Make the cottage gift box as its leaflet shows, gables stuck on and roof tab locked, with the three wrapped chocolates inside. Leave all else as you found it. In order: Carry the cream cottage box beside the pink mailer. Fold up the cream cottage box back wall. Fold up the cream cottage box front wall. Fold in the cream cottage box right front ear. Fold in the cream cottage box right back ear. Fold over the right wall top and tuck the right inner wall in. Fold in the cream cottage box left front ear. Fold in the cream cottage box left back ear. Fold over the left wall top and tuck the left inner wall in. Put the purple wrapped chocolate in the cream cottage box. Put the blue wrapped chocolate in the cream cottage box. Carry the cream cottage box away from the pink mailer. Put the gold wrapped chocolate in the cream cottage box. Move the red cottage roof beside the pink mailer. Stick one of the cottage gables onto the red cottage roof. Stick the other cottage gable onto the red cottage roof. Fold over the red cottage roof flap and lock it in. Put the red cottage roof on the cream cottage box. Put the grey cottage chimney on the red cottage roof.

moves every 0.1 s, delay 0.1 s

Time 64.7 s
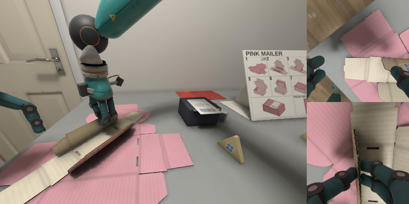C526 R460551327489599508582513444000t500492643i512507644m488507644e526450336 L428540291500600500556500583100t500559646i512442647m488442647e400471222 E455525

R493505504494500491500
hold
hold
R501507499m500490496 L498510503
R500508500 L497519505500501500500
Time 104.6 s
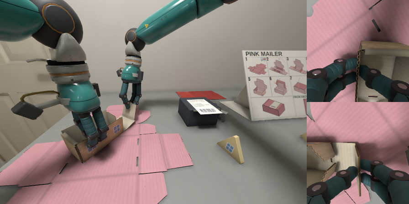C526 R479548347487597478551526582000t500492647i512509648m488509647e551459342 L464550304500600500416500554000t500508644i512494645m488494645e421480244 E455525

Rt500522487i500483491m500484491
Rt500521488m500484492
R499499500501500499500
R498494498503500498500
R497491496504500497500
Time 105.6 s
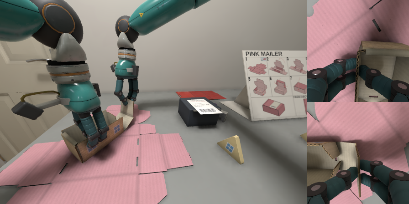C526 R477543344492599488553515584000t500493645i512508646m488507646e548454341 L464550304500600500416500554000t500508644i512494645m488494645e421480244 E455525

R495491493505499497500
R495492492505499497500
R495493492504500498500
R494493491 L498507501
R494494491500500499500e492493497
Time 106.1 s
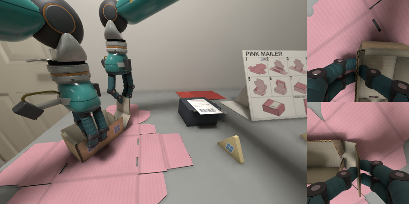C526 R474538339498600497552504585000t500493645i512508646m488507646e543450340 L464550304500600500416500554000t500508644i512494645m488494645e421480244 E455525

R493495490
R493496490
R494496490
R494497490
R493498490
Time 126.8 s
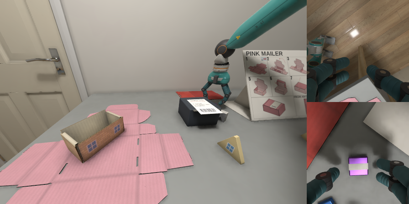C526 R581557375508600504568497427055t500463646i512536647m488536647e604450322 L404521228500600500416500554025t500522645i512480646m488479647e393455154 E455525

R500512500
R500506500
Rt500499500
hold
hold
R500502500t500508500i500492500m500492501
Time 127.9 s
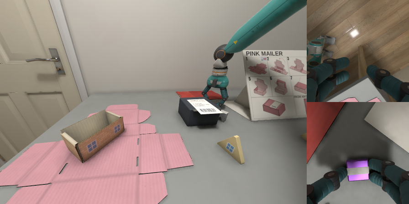C526 R581560376508600504568497427031t500476646i512523647m488525647e602451325 L404521229500600500416500554025t500522645i512480646m488479647e393455154 E455525

R500499499t500504498i500497498m500499499
R500492499t500507496i500494497m500496498
R500481500t500509496i500493497m500494498
R498471499500498500500t500509497i500492497m500493498
R494467497499496500500i500492498
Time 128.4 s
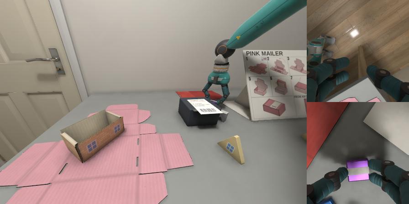C526 R581554375508600505568498427030t500477645i512523647m488524646e604450322 L404521228500600500416500554025t500522645i512480646m488479647e393455154 E455525

R487467493499492500500
R479469489498487500500
R469473485498482500500
R461479481498478500500
R456486478498478500500
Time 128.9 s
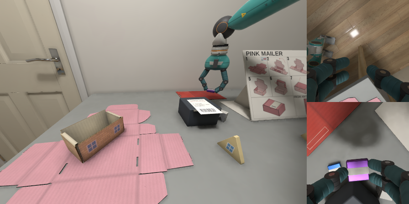C526 R570538370507600504584496445030t500477645i512523647m488524646e610449316 L404521228500600500416500554025t500522645i512480646m488479647e393455154 E455525

R454493476498480500500
R453497476498482500500
R452499476498482500500
R452500476498482500500
R452501476498483501500
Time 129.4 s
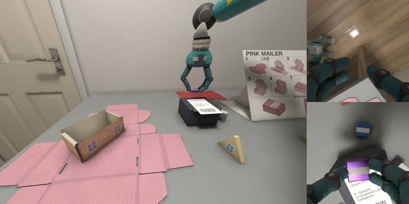C526 R544535357506600503598495480030t500477645i512523647m488524646e603447323 L404521228500600500416500554025t500522645i512480646m488479647e393455154 E455525

R452501476498483501500
R452500475499483501500
R452500475499483501500
R452500476499483500500e459499517
R452500476499482500500e456498515
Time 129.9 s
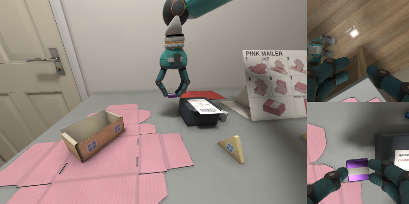C526 R517535344504600502599496513030t500477645i512523647m488524646e585447333 L404521229500600500416500554025t500522645i512480646m488479647e393455154 E455525

R453500476498482501500e454497511
R453500476498483501500e454501509
R452499476499483501500e453501506
R453502475499482500500e451503504
R451498475499482501500e452502500
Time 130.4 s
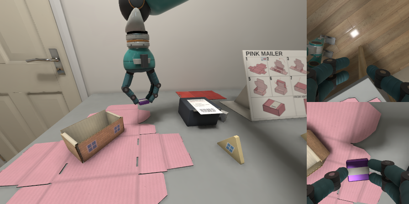C526 R491535331503600501589497545030t500477645i512523647m488524646e559447340 L404521228500600500416500554025t500522645i512480646m488479647e393455154 E455525

R453500475499480501500e452504497 L500500500
R453500476499478502500
R453501476499474502500
R456500477499473501500
R473500486500483501500
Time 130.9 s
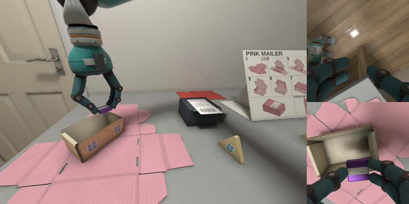C526 R464535318501600500562499578030t500477645i512523647m488524646e533450338 L404521229500600500416500554025t500522645i512480646m488479647e393455154 E455525

R491500495
hold
R501500501
R500500501
hold
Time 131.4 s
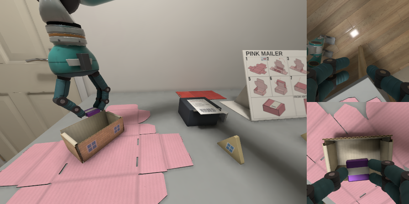C526 R460535316500600500554500584030t500477645i512523647m488524646e526451336 L404521229500600500416500554025t500522645i512480646m488479647e393455154 E455525

R500505501
R501514501
R501522501500499500500
R500524501
R500525501
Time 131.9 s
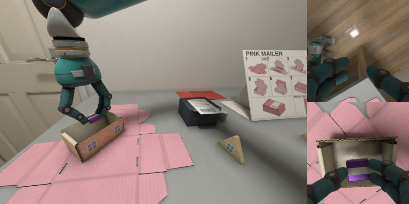C526 R460542316500600500554500584030t500477645i512523647m488524646e526454336 L404521229500600500416500554025t500522645i512480646m488479647e393455154 E455525

R499524500e495511500
R500521500e495509499
R500517500e497508499
R500513500
R500512499
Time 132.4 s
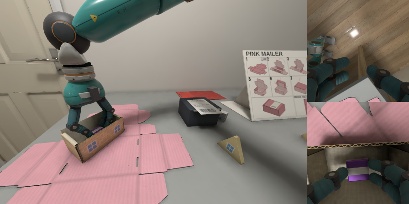C526 R460553317500600500554500584030t500477645i512523647m488524646e523461336 L404521229500600500416500554025t500522645i512480646m488479647e394455154 E455525

R500508500
hold
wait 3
Rt500506498i500494498m500495499
Rt500502500i500498500m500498500
Rt500499500i500501500m500501500
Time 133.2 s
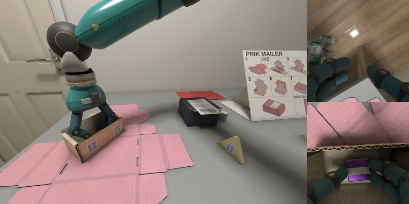C526 R460556316500600500553500584030t500477645i512523647m488524646e523463336 L404521229500600500416500554025t500522645i512480646m488479647e394455154 E455525

Rt500498500i500502500m500502500
Rt500498500i500503500m500503500
hold
Rt500498500i500502500m500501500
hold
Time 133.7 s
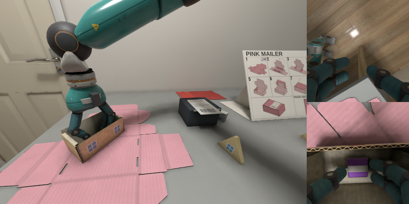C526 R460556316500600500553500584036t500473645i512526647m488527646e523463336 L404521229500600500416500554025t500522645i512480646m488479647e393455154 E455525

hold
R500499500t500499500
R500497500
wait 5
R501501499
hold
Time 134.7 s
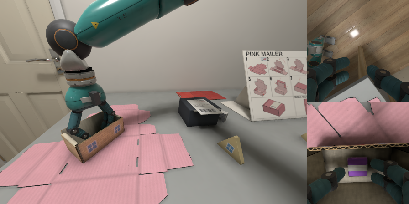C526 R460555316500600500554500584038t500472645i512527647m488527646e523462336 L404521229500600500416500554025t500522645i512480646m488479647e393455154 E455525

hold
hold
R500490500t500491500i500509500m500508500
R500479500m500509500
R500469500
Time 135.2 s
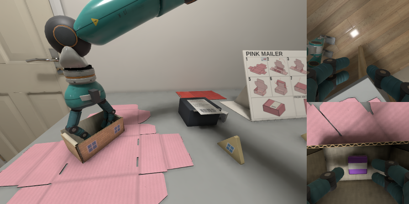C526 R460553316500600500554500584046t500468645i512531647m488531646e523461336 L404521229500600500416500554025t500522645i512480646m488479647e394455154 E455525

R501462501499501500500
R504456502499502500500
R506453503500503500500e513472499
R508450505500505500500
R510449505499506500500
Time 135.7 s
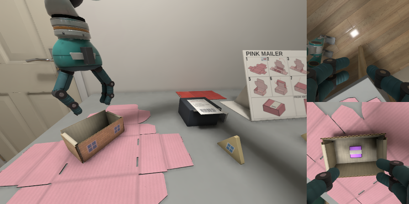C526 R462530317500600500557500582055t500463645i512535647m488536646e529449337 L404521229500600500416500554025t500522645i512480646m488479647e393455154 E455525

R510447506499507500500
R511448507499507499500
R511448507500507499500
R511448507500507500500e517478494
R514452509499508500500e518478493
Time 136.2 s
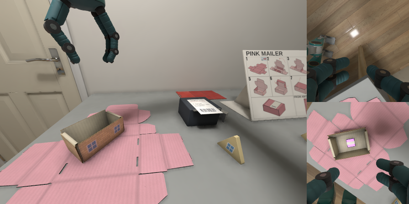C526 R468501321499600499567501574055t500463645i512535647m488536646e540437335 L404521229500600500416500554025t500522645i512480646m488479647e393455154 E455525

R518457511499509499500e520484495
R525468515499511499500e525491498
R531479520499513500500
R539491525499515499500
R543496528499516499500
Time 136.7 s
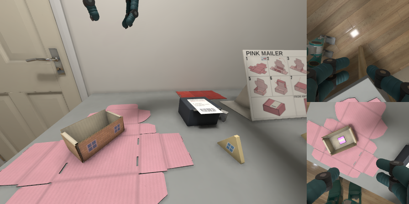C526 R481483329499600497581502559055t500463645i512535647m488536646e554429333 L404521229500600500416500554025t500522645i512480646m488479647e393455154 E455525

R546500529499516499500
R546500530499517500500
R546500530499517499500e540507493
R546500529499516499500
R545500529499516499500
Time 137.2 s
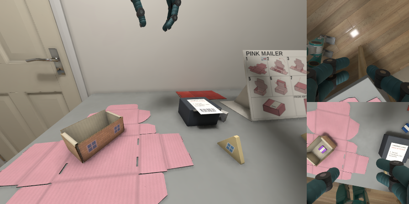C526 R506482345499600496595502530055t500463645i512535647m488536646e577434331 L404521229500600500416500554025t500522645i512480646m488479647e393455154 E455525

R545502529499517499500
R546500530499517499500
R545500529499517499500
R543503527499516499500
R540508526499515499500
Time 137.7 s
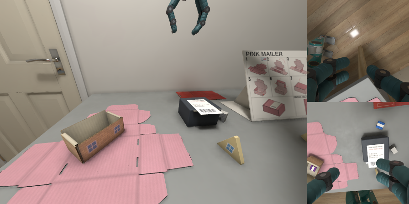C526 R532483360498600493600502498055t500463645i512535647m488536646e593440326 L404521229500600500416500554025t500522645i512480646m488479647e393455154 E455525

R533519521499513499500
R525530516499510499500
R517540512500508499500
R512548509500507499500
R509552506500506499500
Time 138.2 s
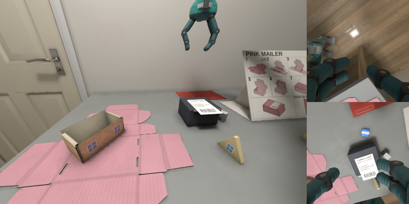C526 R546498369498600492597500478055t500463645i512535647m488536646e601444323 L404521229500600500416500554025t500522645i512480646m488479647e393455154 E455525

R508553506500506499500
R508553506500506500500
R509553506500506500500
R509552506500506500500
R508552506500505500500e487506510
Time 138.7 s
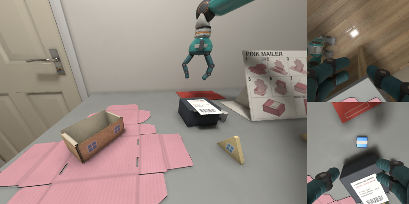C526 R552527372499600491594498467055t500463645i512535647m488536646e601447324 L404521229500600500416500554025t500522645i512480646m488479647e393455154 E455525

R508553506500505500500e485506512
R507548506500505500500
R507531503500504499500
hold
hold
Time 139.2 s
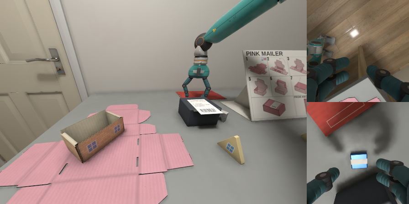C526 R555550375499600491591497459055t500463645i512535647m488536646e594451330 L404521229500600500416500554025t500522645i512480646m488479647e393455154 E455525

hold
hold
hold
R499500500
hold
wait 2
